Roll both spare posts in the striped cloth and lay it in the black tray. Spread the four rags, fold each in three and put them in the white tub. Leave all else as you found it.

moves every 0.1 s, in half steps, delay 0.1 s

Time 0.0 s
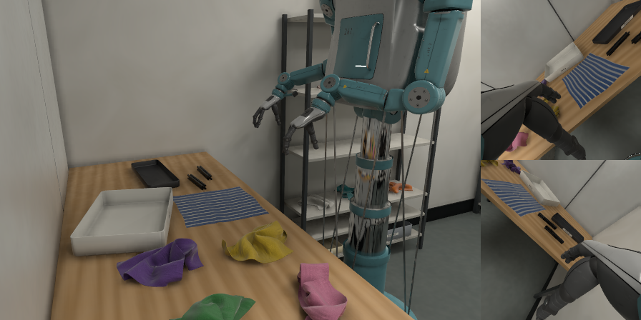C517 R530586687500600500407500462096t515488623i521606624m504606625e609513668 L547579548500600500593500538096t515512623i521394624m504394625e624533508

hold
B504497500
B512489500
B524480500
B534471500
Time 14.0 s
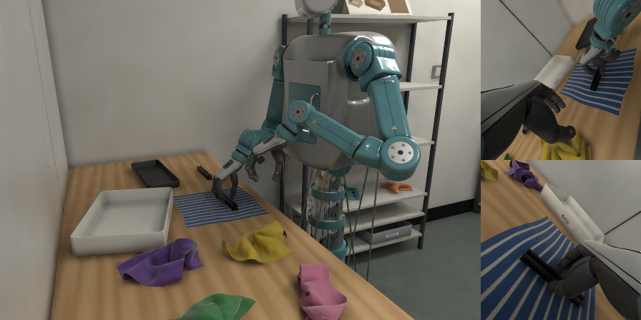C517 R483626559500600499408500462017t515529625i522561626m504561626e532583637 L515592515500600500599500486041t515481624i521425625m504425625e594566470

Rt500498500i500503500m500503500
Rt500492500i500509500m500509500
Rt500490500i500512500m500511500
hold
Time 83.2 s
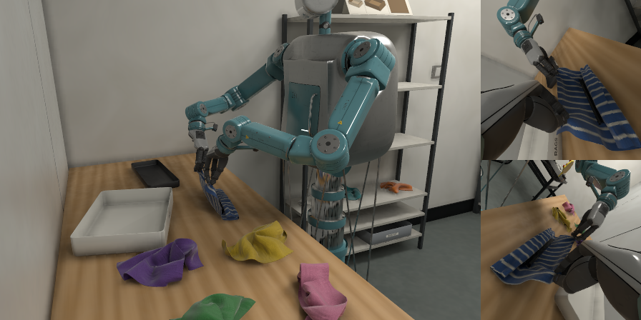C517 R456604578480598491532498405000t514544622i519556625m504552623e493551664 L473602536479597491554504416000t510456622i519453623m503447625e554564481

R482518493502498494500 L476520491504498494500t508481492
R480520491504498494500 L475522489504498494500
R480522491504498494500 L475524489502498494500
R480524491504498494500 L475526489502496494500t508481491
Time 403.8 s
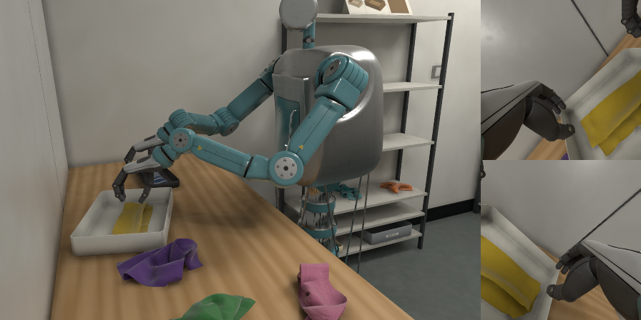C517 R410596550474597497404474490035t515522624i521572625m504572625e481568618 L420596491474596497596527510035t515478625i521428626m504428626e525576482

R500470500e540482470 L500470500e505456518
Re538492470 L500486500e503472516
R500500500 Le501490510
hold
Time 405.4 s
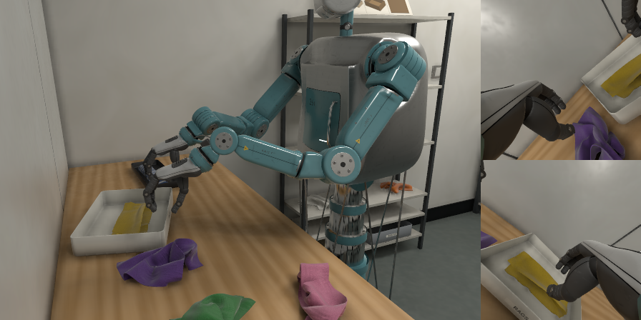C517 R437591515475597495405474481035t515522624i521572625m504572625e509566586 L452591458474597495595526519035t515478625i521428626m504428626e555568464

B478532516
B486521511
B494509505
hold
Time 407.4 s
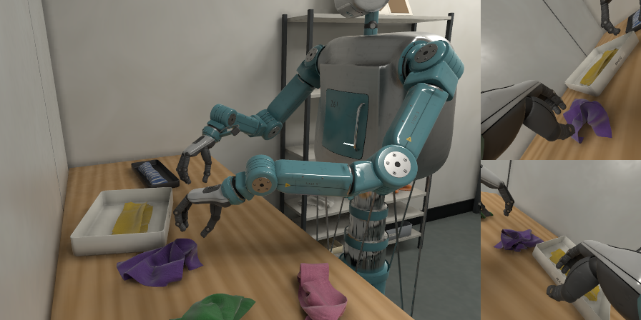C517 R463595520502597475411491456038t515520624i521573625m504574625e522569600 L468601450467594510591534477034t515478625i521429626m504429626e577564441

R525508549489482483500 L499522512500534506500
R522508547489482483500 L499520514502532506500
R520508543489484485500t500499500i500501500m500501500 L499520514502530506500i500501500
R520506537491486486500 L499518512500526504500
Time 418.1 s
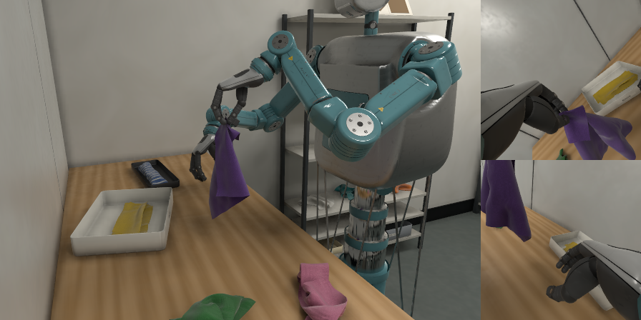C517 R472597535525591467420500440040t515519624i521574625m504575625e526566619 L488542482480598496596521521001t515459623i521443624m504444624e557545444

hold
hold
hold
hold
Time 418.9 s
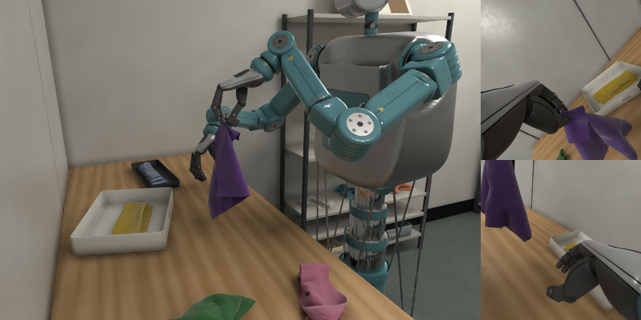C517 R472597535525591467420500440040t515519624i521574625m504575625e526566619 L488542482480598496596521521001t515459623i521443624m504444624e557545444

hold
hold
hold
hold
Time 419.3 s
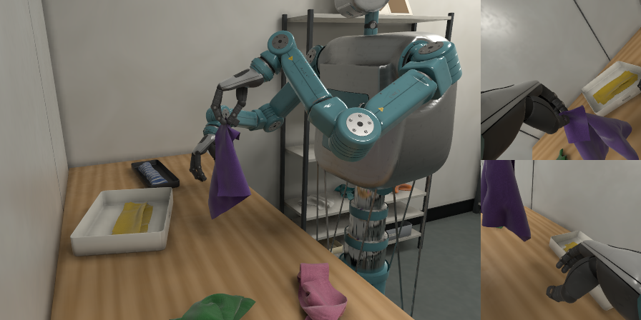C517 R472597535525591467420500440040t515519624i521574625m504575625e526566619 L488542482480598496596521521001t515459623i521443624m504444624e557545444

hold
hold
hold
hold
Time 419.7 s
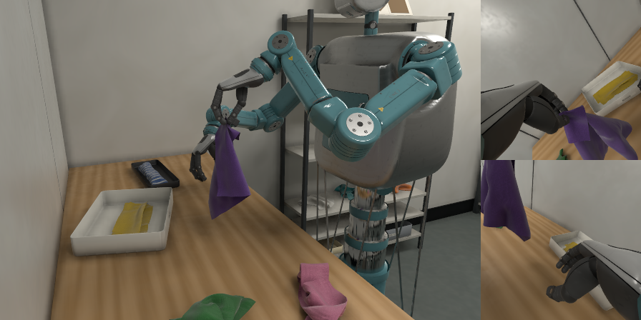C517 R472597535525591467420500440040t515519624i521574625m504575625e526566619 L488542482480598496596521521001t515459623i521443624m504444624e557545444

hold
R504494494492498492500 L510500503500508500500
R505488490485496487500t500501500 L520502507500518500500
R507482486481494483500i500499500m500499500 L528504507500524500500
R509480482477494481500i500499500m501500500 L530504508500526500500
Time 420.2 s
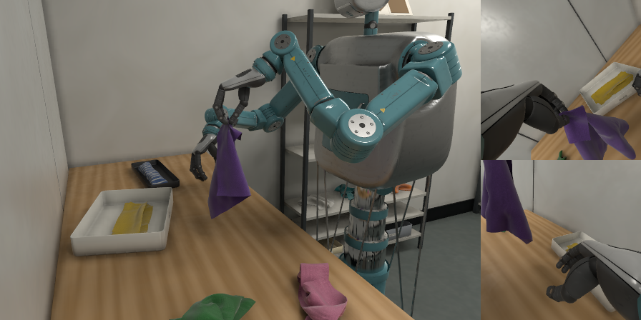C517 R472596534530588462421501439040t515519624i521574625m504575625e526566619 L490542483479598497597521515001t515459623i521443624m504444624e559546443

R509480480475492477500m500499500 L534504508500528500500
R511480479475492475500m500501500 L537504510500530500500
R511478479475492475500m500499500 L539504510500532498500
R511478477473492475500m500501500 L539504510500534498500
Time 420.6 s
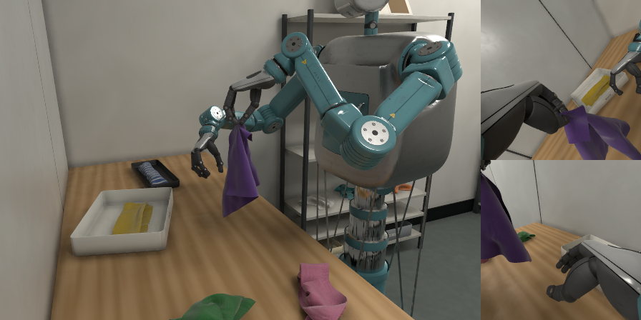C517 R474592530543576452424501435039t515520624i521574625m504574625e525567616 L496543484479598500598521498000t515459623i521443624m504444624e564548439

R511478477473494475500t500504500i500497500m500499500 L539504512500534500500
R511478477473494475500t500501500i500499500m500498500 L537504510500532500500
R511480479475494477500t500503500i500498500m500499500 L535504510500530498500
R509482480477492479500t500499500i500501500m500499500 L533502510502528498500
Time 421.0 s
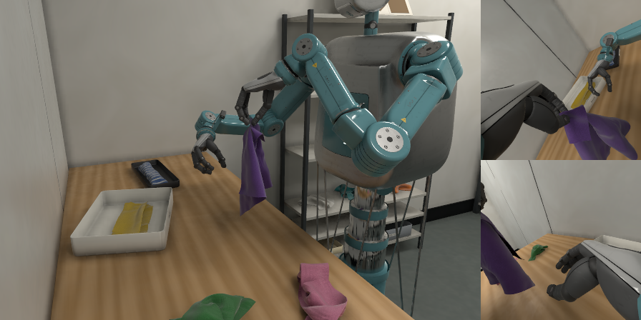C517 R478585524559554440428501430035t515522624i521572625m504574625e525569611 L505544487480598505594521472000t516459623i520443625m504444624e569551435

R509484482479494481500 L530504508502524500500
R507488486483496485500 L524502507500520500500
R506494492489498491500 L514502503500512500500
hold
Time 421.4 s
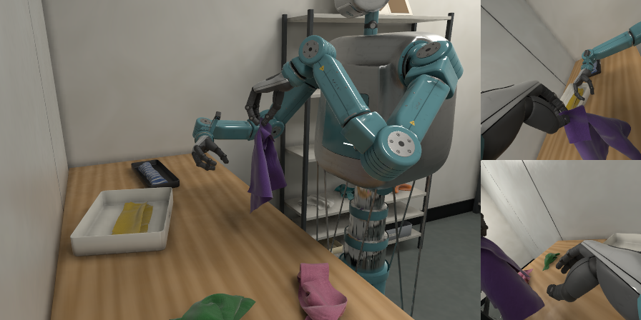C517 R480582521567538436431500427036t515522624i521572625m504573625e525570605 L511544489481598509588521458000t516459623i520443625m504444624e573552432

hold
R500500500
hold
hold
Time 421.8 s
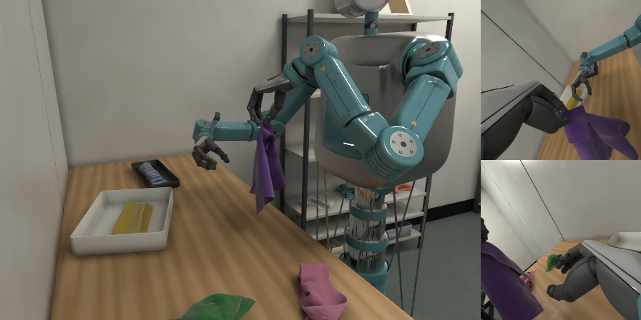C517 R480581520569534436432500427036t515521624i521573625m504573625e525570604 L512544489481598510587521455000t516459623i520443625m504444624e574552432

hold
hold
hold
hold
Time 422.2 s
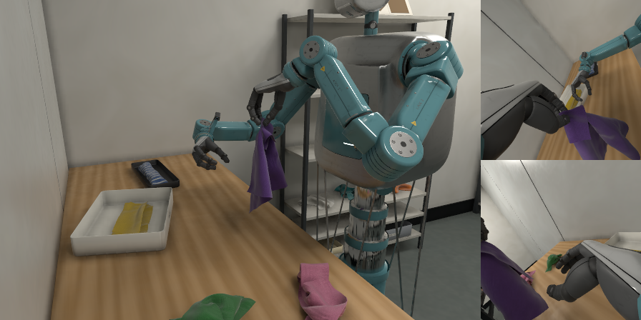C517 R480581520569534436432500427036t515521624i521573625m504573625e525570604 L512544489481598510587521455000t516459623i520443625m504444624e574552432

hold
hold
hold
hold
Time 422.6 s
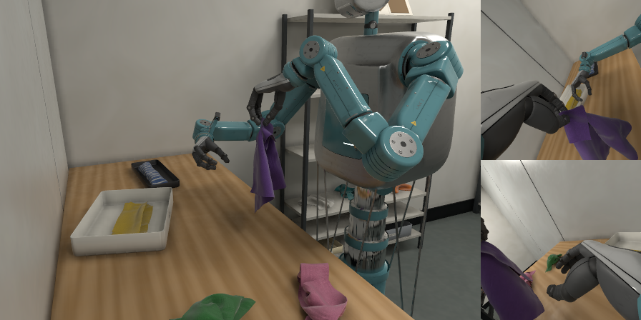C517 R480581520569534436432500427036t515521624i521573625m504573625e525570605 L512544489481598510587521455000t516459623i520443625m504444624e574552432

hold
hold
hold
hold
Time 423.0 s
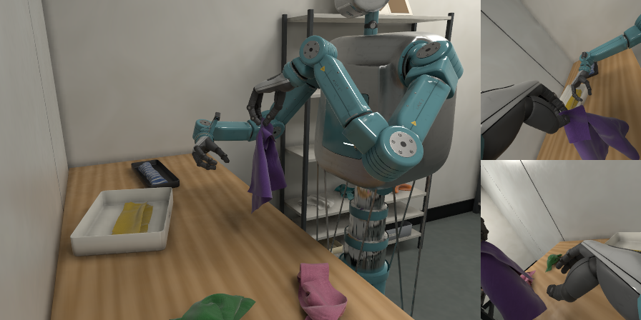C517 R480581520569534436432500427036t515521624i521573625m504573625e525570605 L512544489481598510587521455000t516459623i520443625m504444624e574552432

hold
hold
hold
hold
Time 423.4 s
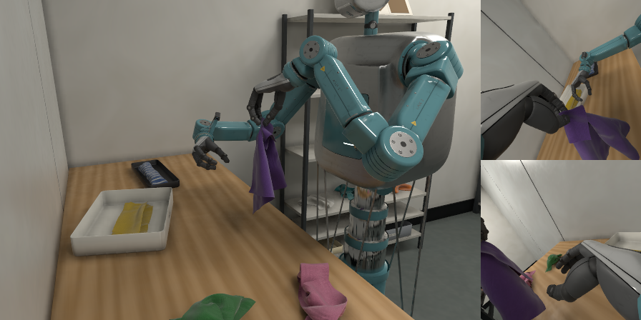C517 R480581520569534436432500427036t515521624i521573625m504573625e525570605 L512544489481598510587521455000t516459623i520443625m504444624e574552432

hold
hold
hold
hold
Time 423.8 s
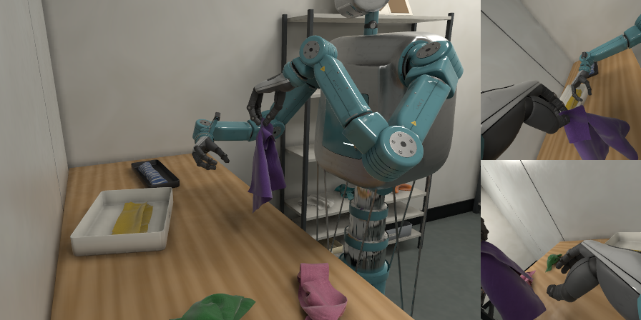C517 R480581520569534436432500427036t515521624i521573625m504573625e525570605 L512544489481598510587521455000t516459623i520443625m504444624e574552432

hold
hold
hold
hold
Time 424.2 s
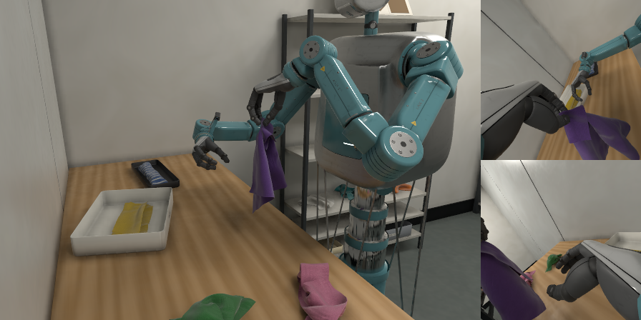C517 R480581520569534436432500427036t515521624i521573625m504573625e525570605 L512544489481598510587521455000t516459623i520443625m504444624e574552432

hold
hold
hold
hold
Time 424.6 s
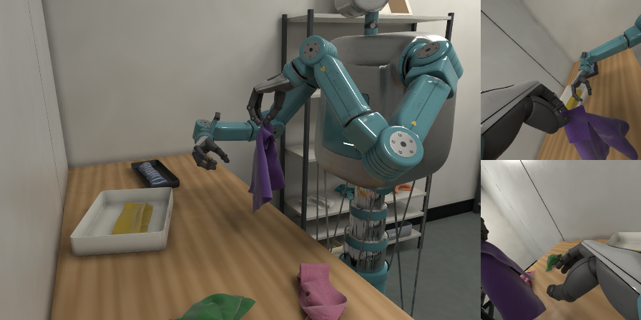C517 R480581520569534436432500427036t515521624i521573625m504573625e525570605 L512544489481598510587521455000t516459623i520443625m504444624e574552432

hold
hold
hold
R517512479
R536524458
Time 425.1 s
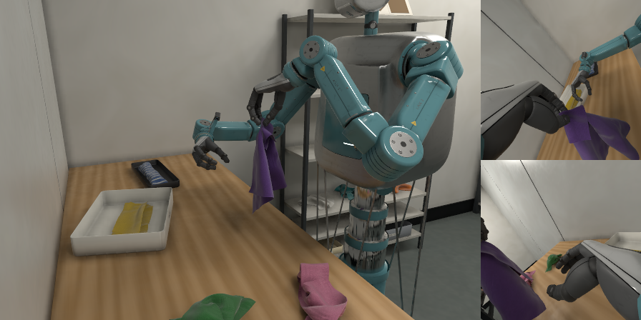C517 R480581520569534436432500427036t515521624i521573625m504573625e525570605 L512544489481598510587521455000t516459623i520443625m504444624e574552432

R549530443
R549530441
R547530439
R545526440
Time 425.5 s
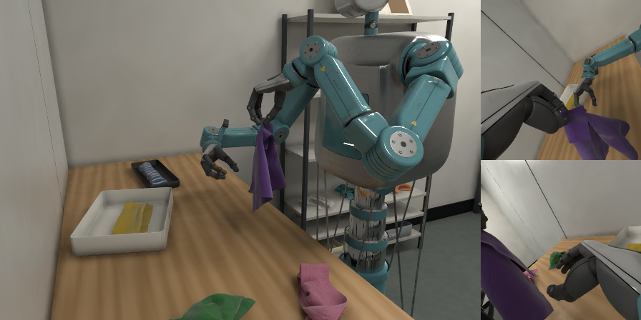C517 R489586510569534436432500427036t515521624i521573625m504573625e530575600 L512544489481598510587521455000t516459623i520443625m504444624e574552432

R539518440
R531510442
R525504447
R520502453
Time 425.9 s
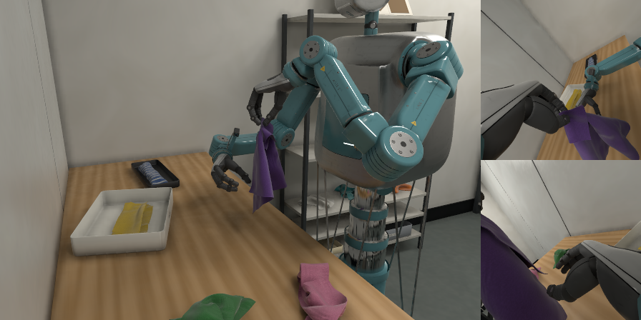C517 R497590497569534436432500427036t515521624i521573625m504573625e534577594 L512544489481598510587521455000t516459623i520443625m504444624e574552432

R518500457
R516500461e489494485
R514498467e484490495
R511498473e488492493
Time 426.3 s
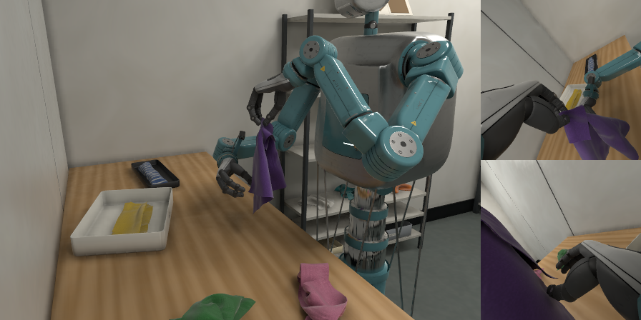C517 R501591488569534436432500427036t515521624i521573625m504573625e533577589 L512544489481598510587521455000t516459623i520443625m504444624e574552432

R507494478500500500500e493498488
R507494482t500502500i500497500m500498500
R505496490t500503500i500498500m500499500
R504498498t501509498i500495499m500498499e494496504
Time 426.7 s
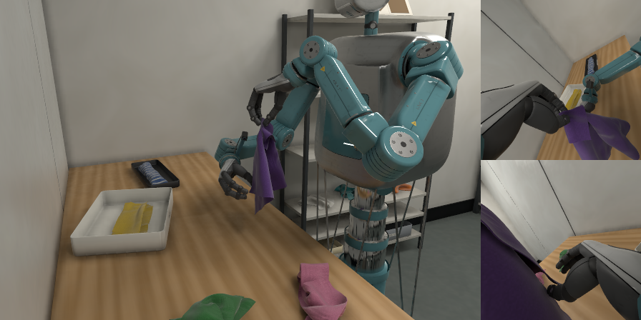C517 R503590483569534436432500427036t515522624i521572625m504572625e532576587 L512544489481598510587521455000t516459623i520443625m504444624e573552432

R502498502t500504500i500496500m500496500
R500500504t500503500i500497500m500499500
R502500504t500509498i500493498m500497499
R504500504t500501500i500497500m500497500
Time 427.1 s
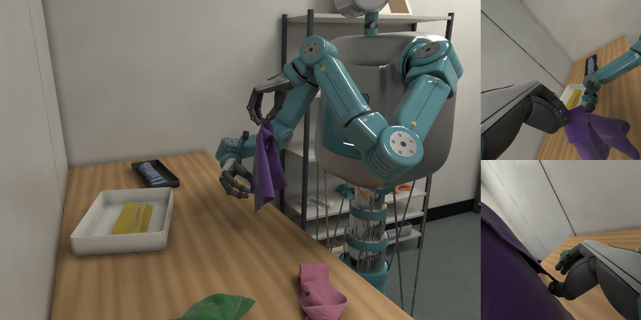C517 R503589483569534436432500427026t516528624i521568625m504569625e531576588 L512544489481598510587521455000t516459623i520443625m504444624e574552432

Rt500502501i500497501m500496501
R502500504m500495501
R502500504t500502501i500496501
R504500504t500504500i500494500m500495500
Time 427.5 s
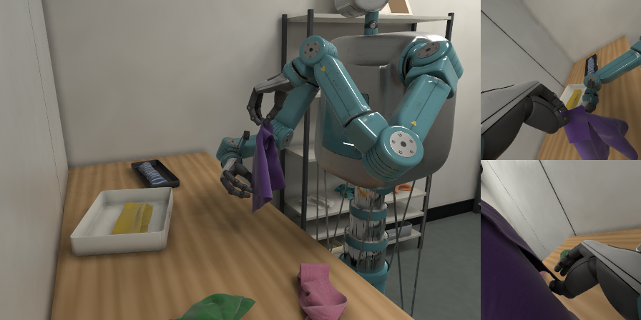C517 R504589483569534436432500427019t515530624i521564626m504565625e532576589 L512544489481598510587521455000t516459623i520443625m504444624e574552432

Rt500505500i500494500m500495500
R502502502t500505500i500493499m500495500
R502502504t500504500i500493500m500495500
R502500504t500505500i500494500m500495500
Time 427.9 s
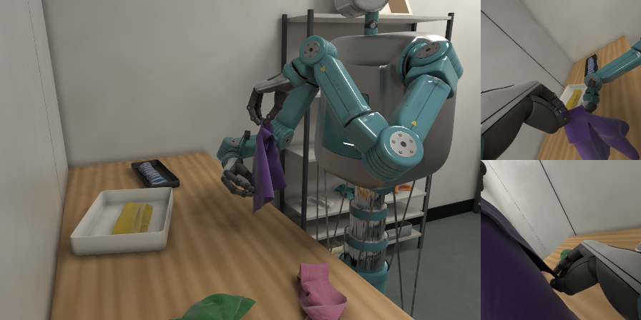C517 R504589484569534436432500427008t515535625i521557626m504559625e532576589 L512544489481598510587521455000t516459623i520443625m504444624e574552432

Rt500505500i500494500m500495500
Rt500505500i500493498m500495500
Rt500506500m500495500
Rt500505500i500497499m500494500
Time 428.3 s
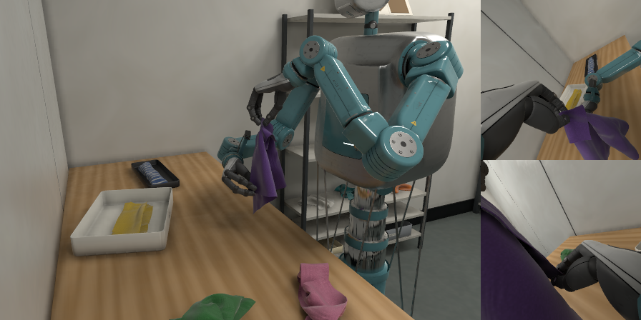C517 R505589484569534436432500427000t515538625i521551626m504554626e532577590 L512544489481598510587521455000t516459623i520443625m504444624e574552432

Rt501504499m500494500
Rt502514496i499493498m500496498
Rt503524491i498486494m501494496
Rt504533486i497481491m501492494
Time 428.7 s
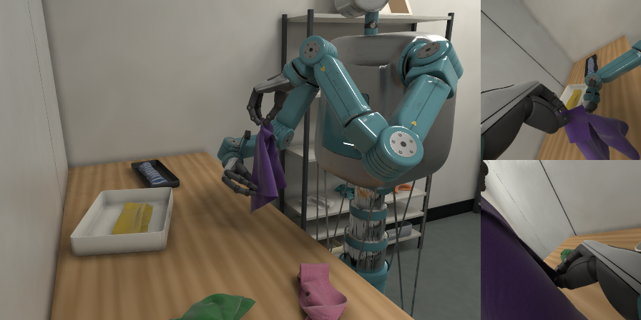C517 R505589484569534436432500427000t514537626i521549625m504549627e532577590 L512544489481598510587521455000t516459623i520443625m504444624e574552432

hold
hold
hold
hold
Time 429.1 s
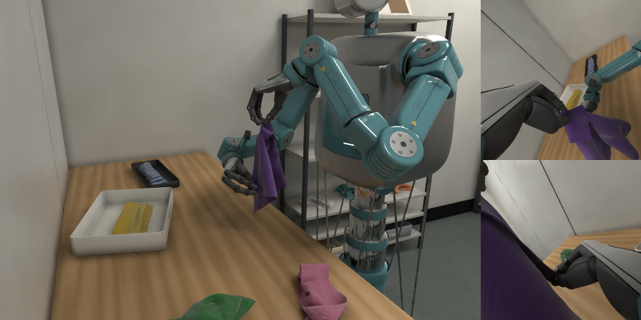C517 R505589484569534436432500427000t513540626i521547625m505550625e532577590 L512544489481598510587521455000t516459623i520443625m504444624e574552432

hold
hold
hold
hold
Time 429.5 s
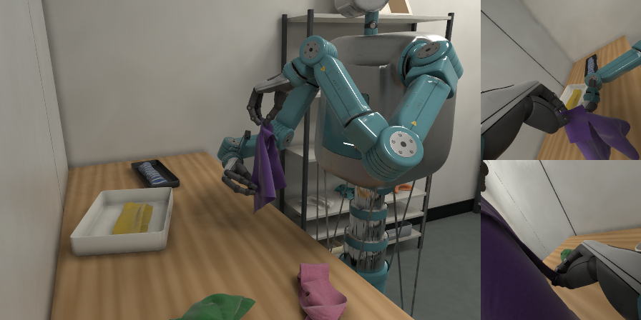C517 R505589484569534436432500427000t513540626i522547625m505550625e532577590 L512544489481598510587521455000t516459623i520443625m504444624e574552432

hold
hold
hold
hold
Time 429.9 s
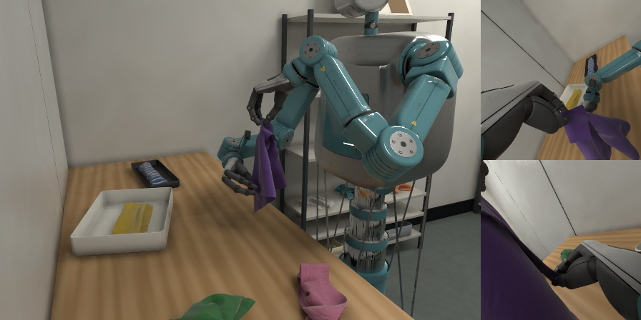C517 R505589484569534436432500427000t513540626i522547625m505550625e532577590 L512544489481598510587521455000t516459623i520443625m504444624e574552432

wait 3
R493498512506502504500 L500502492500500498500
R483498527511504509500 L497506484
R478494535513506513500 L495508478498498498500
R476492537515508513500 L493510476
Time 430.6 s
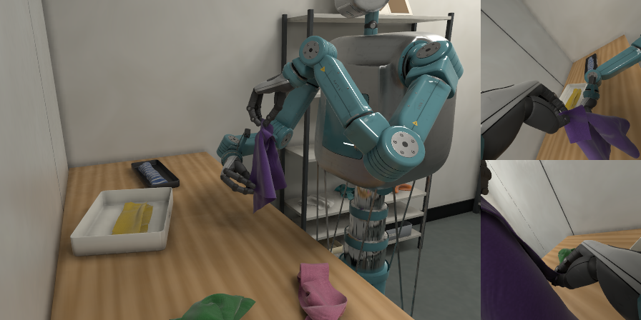C517 R503589487567539436431500428000t513540625i522547625m505550625e531576593 L512545488482598510587520455000t516459623i520443625m504444624e574552431

R472490538515510515500 L491512474498498498500
R470488538517510515500 L489514475498498498500
R468486538517508517500 L487514475498496496500
R468486536519508517500 L485516475
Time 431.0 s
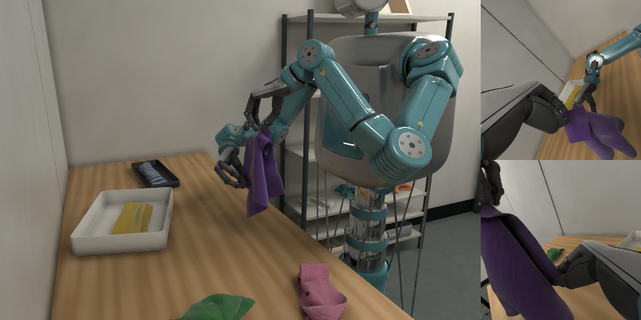C517 R497588495558552437426501433000t513540625i522547625m505549625e528573600 L510547482483598508588519456000t516459623i520443625m504444624e577552429

R466482534523510519500 L481518477498496496500
R466474534527512521500 L477520477498496496500
R462466532529514521500 L475520477498496494500
R460462530529514521500 L473524477498496494500
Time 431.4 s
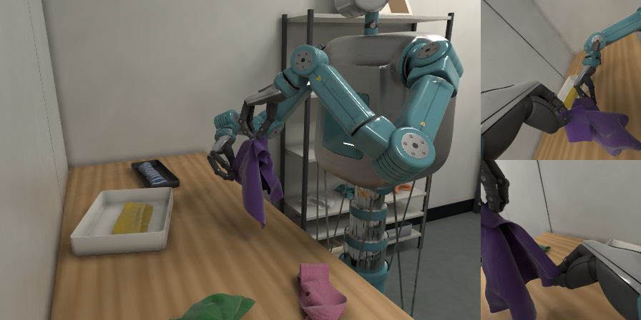C517 R491585502547567442422501437000t513540625i522547625m505549625e524569606 L507551478486599507589516458000t516459623i520443625m504444624e578552429

R461456524529514521500 L471524477496496494500
R465454518529512521500 L469524478496496494500
R468456508529512519500 L469522480498496494500
R472458499529512519500 L469522482498496494500
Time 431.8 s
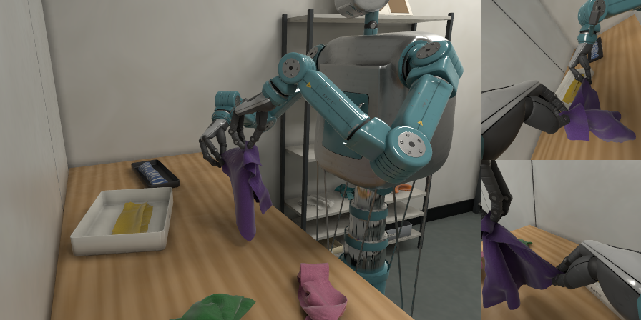C517 R481576508529585456415501447000t513540625i522547625m505549624e516562605 L500556473490599504591510460000t516459623i520443624m504444624e576552429

R476458493527510517500 L471520481498498494500
R478458491527510515500 L473520483498500494500
R478460491527510513500 L473518485498500494500
R479462489525508513500 L473516485496500496500
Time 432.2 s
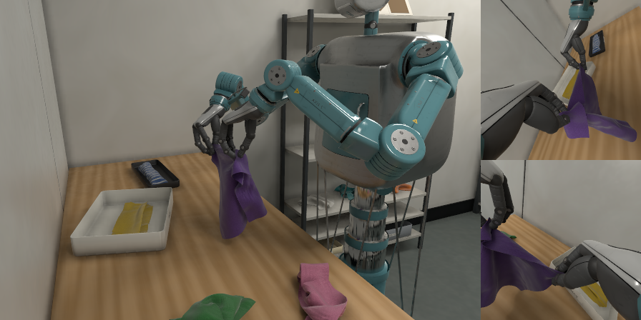C517 R475568508515595472411501454000t514540625i522547625m505548624e508555596 L494561469495600502592506461000t516459623i520443624m504444624e573551431

R481462489523508511500 L475516487496500496500
R483464491521508511500 L477516489498500496500
R484468493518508509500 L479512489498500496500
R488472493516506507500 L482510491
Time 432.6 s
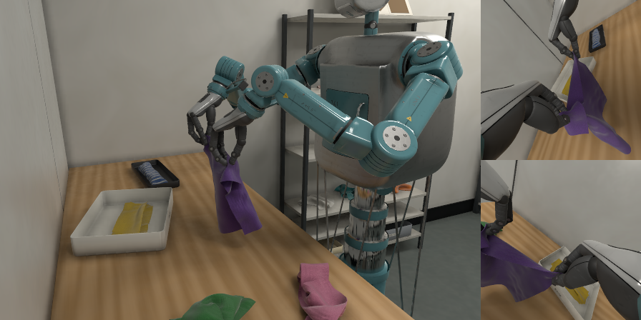C517 R471560507506599488409500460000t514540625i522548625m505548624e503546587 L489564466498600500592502461000t516459623i520443624m504444624e570549432

R492482494510504505500 L490508495498500498500
hold
hold
hold
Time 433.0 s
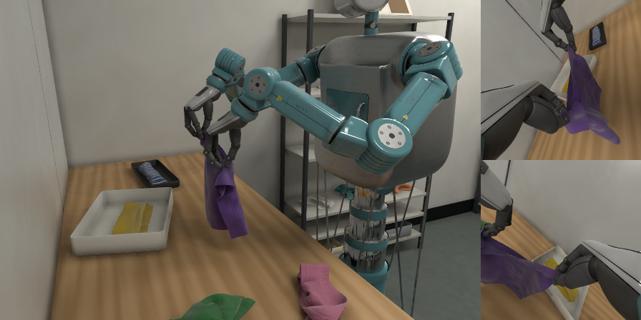C517 R469557506502600495407500463000t514540625i522548625m505548624e501542582 L486566465500600500592500461000t516459623i521443624m504444624e569549433

hold
hold
hold
hold
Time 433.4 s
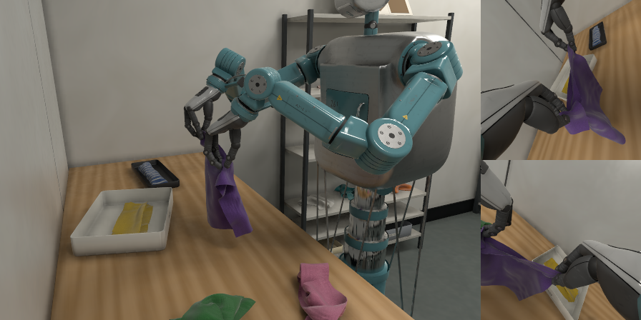C517 R469557506502600495407500463000t514540625i522548625m505548624e501542582 L486565465500600500592500461000t516459623i521443624m504444624e569549433

hold
hold
hold
hold
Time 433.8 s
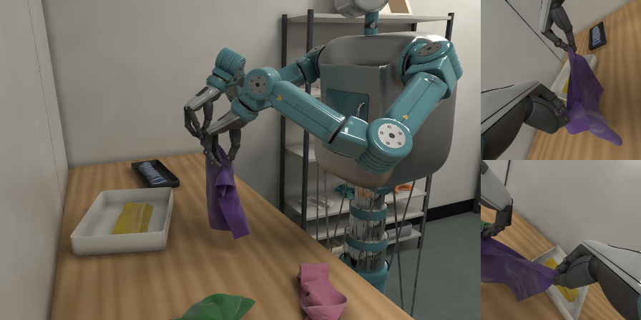C517 R469557506502600495407500463000t514540625i522548625m505548624e501542582 L486565465500600500592500461000t516459623i521443624m504444624e569549433

hold
hold
hold
hold
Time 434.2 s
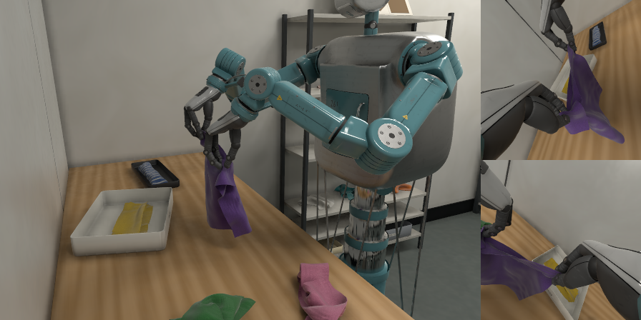C517 R469557506502600495407500463000t514540625i522548625m505548624e501542582 L486565465500600500592500461000t516459623i521443624m504444624e569549433

hold
hold
hold
hold
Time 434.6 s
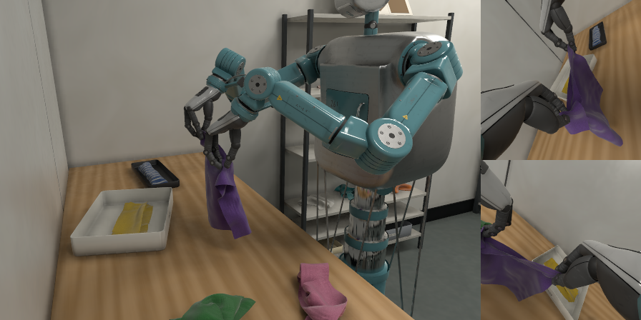C517 R469557506502600495407500463000t514540625i522548625m505548624e501542582 L486566465500600500592500461000t516459623i521443624m504444624e569549433

hold
hold
hold
hold
